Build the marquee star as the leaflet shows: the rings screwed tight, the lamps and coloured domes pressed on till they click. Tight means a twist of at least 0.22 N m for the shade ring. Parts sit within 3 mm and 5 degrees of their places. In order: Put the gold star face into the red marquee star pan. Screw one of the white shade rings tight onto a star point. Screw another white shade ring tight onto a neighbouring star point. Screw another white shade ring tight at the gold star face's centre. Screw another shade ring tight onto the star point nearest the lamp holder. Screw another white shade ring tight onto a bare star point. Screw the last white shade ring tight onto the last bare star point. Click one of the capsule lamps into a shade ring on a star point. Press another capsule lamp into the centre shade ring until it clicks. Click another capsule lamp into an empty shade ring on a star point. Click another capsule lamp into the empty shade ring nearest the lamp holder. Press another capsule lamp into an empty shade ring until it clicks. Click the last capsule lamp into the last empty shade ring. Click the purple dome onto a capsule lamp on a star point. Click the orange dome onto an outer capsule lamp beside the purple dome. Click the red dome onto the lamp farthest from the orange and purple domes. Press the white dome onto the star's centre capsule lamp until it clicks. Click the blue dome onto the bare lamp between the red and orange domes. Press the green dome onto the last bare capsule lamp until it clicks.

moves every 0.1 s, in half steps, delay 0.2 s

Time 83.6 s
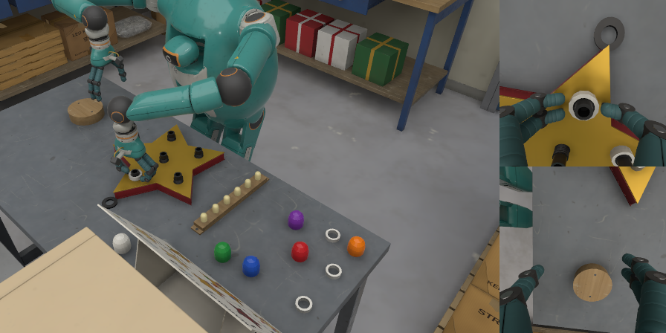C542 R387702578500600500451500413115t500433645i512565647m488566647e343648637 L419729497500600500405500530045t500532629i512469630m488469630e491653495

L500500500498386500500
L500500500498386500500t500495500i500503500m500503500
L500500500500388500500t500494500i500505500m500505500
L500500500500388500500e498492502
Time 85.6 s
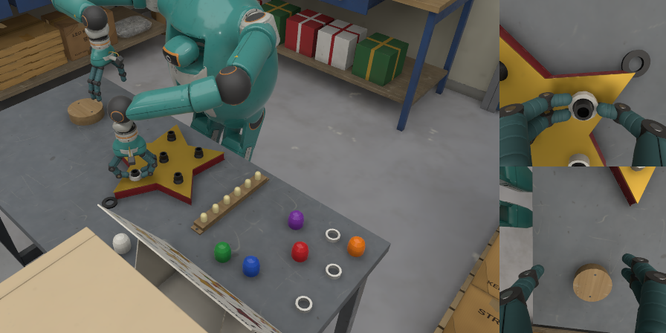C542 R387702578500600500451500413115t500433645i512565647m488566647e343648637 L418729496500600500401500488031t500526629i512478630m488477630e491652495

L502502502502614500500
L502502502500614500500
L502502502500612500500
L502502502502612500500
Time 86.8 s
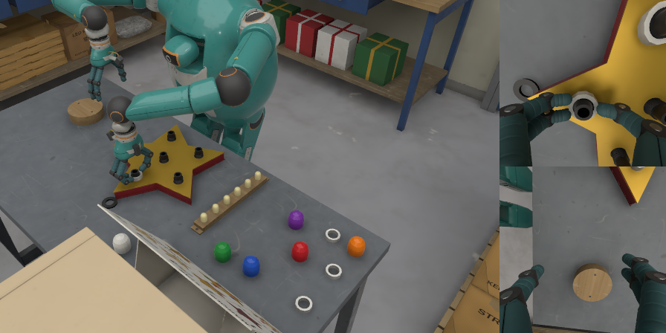C542 R387702578500600500451500413115t500433645i512565647m488566647e343648637 L418729497500600500573500569031t500526629i512479630m488477630e491653495

L504502499502570498500t500502500i500498500m500498500
L502502498500528500500t500504500i500497500m500497500
Lt500505501i500496500m500496500
Lt500505500i500493500m500493500
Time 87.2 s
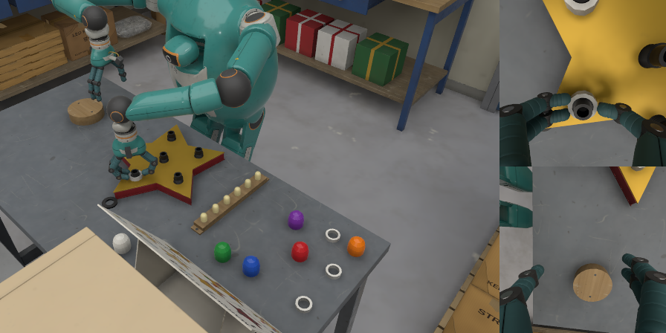C542 R387702578500600500451500413115t500433645i512565647m488566647e343648637 L418729497500600500599500513035t500528629i512476631m488476631e491654495

Lt500502500i500493500m500495500
L500498500500494500500i500496500
L500498500500458500500
L500500500500416500500
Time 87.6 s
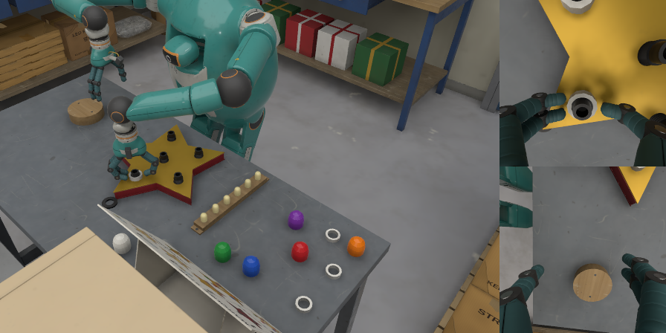C542 R387702578500600500451500413115t500433645i512565647m488566647e343648637 L418729496500600500599500513045t500532629i512470631m488470631e491654495

L500502500498392500500e498494500
L500500500498388500500
L500498500498388500500
L500498500498386500500
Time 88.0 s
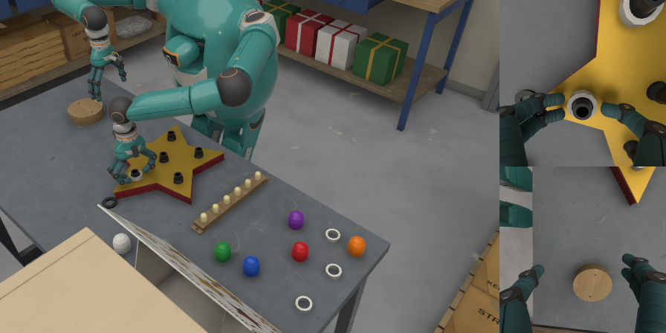C542 R387702578500600500451500413115t500433645i512565647m488566647e343648637 L418729496500600500573500568045t500532629i512469631m488469631e491653495

L500500500498386500500
L500500500500388500500
L500500500500388500500
L500500500498386500500e498492500
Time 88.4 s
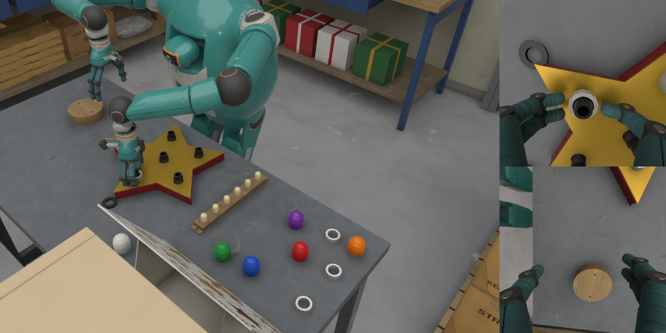C542 R387702578500600500451500413115t500433645i512565647m488566647e343648637 L418729496500600500499500600045t500532629i512469631m488469631e491653495

L500500500498388500500
L500500500498388500500
L500500500498388500500
L500502500498388500500
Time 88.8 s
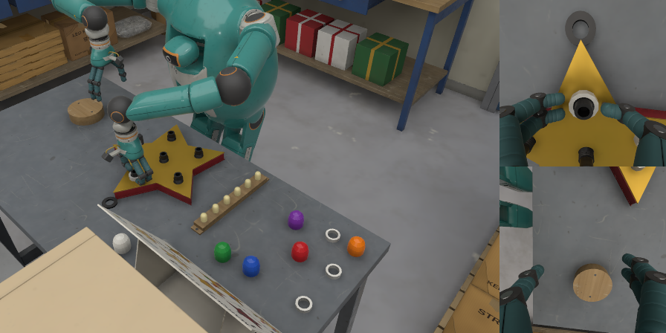C542 R387702578500600500451500413115t500433645i512565647m488566647e343648637 L418729496500600500425500566045t500532629i512469631m488469631e491652495

L500502502498388500500
L500500502498388500500
L500500500500386500500e498492502
L500500500500386500500t500494500i500504500m500503500
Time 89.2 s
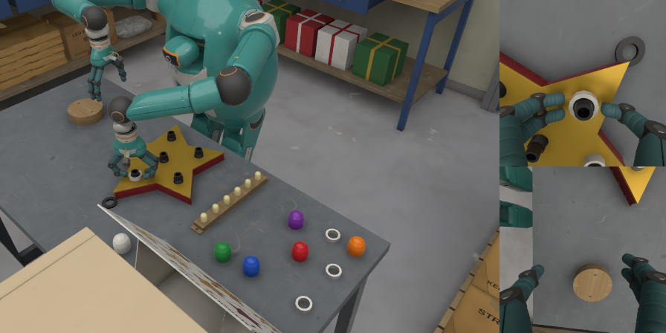C542 R387702578500600500451500413115t500433645i512565647m488566647e343648637 L418729497500600500401500489045t500532629i512469631m488469631e491652495

L500500500498388500500t500493500i500505500m500505500
L500502500498388500500i500505500m500505500
L500500500498388500500t500501500i500505500m500505500
L502500500500386500500i500505500m500505500
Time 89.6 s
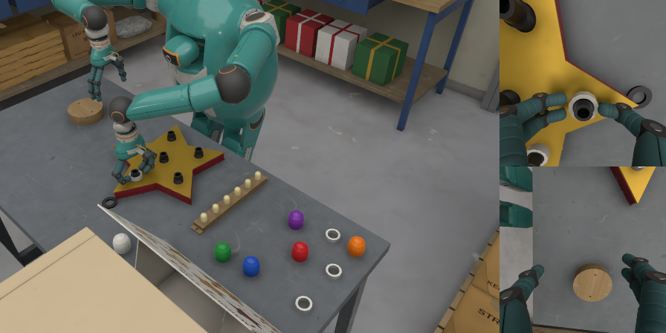C542 R387702578500600500451500413115t500433645i512565647m488566647e343648637 L418729497500600500441500419038t500527630i512473631m488472631e491651495

L502500502500386500500i500505500m500505500
L500498500500398500500i500505500m500501500
L498498498500472500500i500502500m500499500
L498500498500556500500t500495499i500502499m500503499e498494500
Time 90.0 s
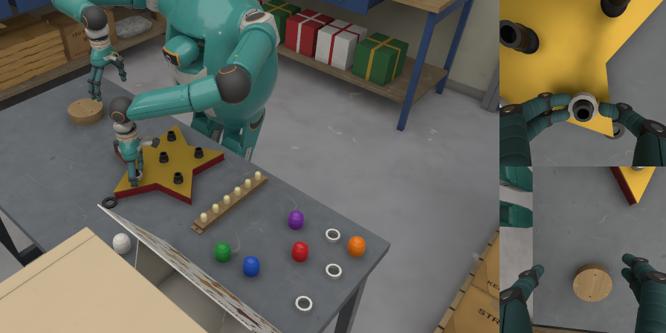C542 R387702578500600500451500413115t500433645i512565647m488566647e343648637 L419729497500600500520500402035t500529630i512478631m488476631e491651495

L500500498500602500500t500492497i500505497m500507497
L502500498502612500500t500489496i500508496m500509496
L502500498502614500500t500492497m500507497
L500500500502614500500t500491497m500508497
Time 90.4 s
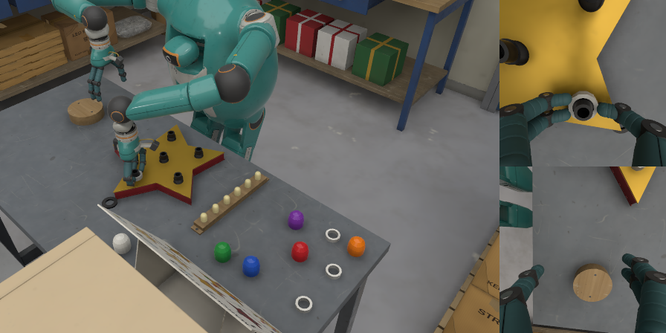C542 R387702578500600500451500413115t500433645i512565647m488566647e343649637 L418729497500600500480500402032t500527629i512478631m488477631e491651495

L500500500500612500500
L500500500502612500500t500490496i500510496m500510496
L502500500502612500500e500498500
L502500500502614500500
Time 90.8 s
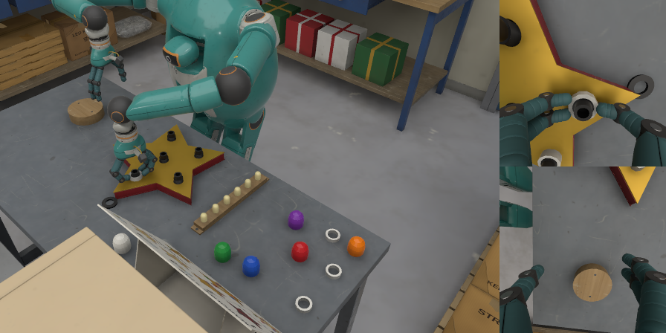C542 R387702578500600500451500413115t500433645i512565647m488566647e343648637 L418729497500600500414500449031t500526629i512478631m488477631e491652495

L500500500502614500500
L500500500502614500500
L502500502500612500500
L502500502500612500500
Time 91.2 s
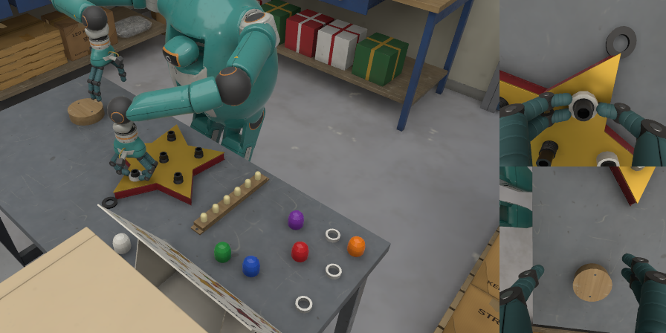C542 R387702578500600500451500413115t500433645i512565647m488566647e343648637 L418729496500600500404500530031t500526629i512479631m488478631e491652495

L502500502502614500500
L502500502502614500500e498498502
L502500502502612500500
L502500502500612500500
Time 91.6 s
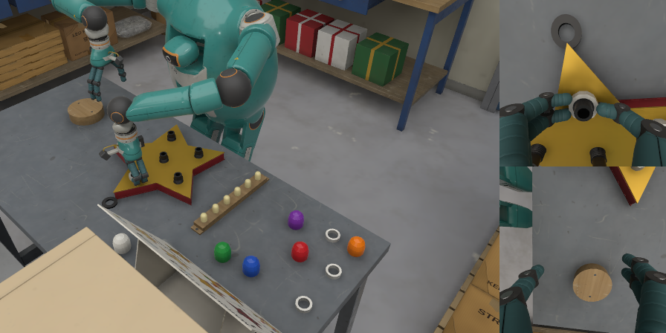C542 R387702578500600500451500413115t500433645i512565647m488566647e343648637 L418729496500600500458500591031t500526629i512479631m488478631e491653495

L502502502500614500500
L504502501502614500500
L504500501502612498500
L504500501502612498500t500492497i500508497m500508497
